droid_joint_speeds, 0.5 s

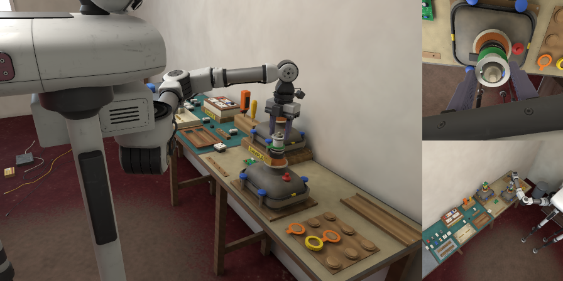R joints -62 100 82 93 79 98 126, 753 132 1039, -1 -1 -100, 36 -93 1, 49. Torso joints 661. Base. Camera 92 -627 1470, 41 80 -43, 89 -45 2

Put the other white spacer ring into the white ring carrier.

[-0.01, -0.01, 0.05, 0.02, 0.00, -0.06, -0.48, 0.67, 0.000, 0.000, 0.000, 0.000]
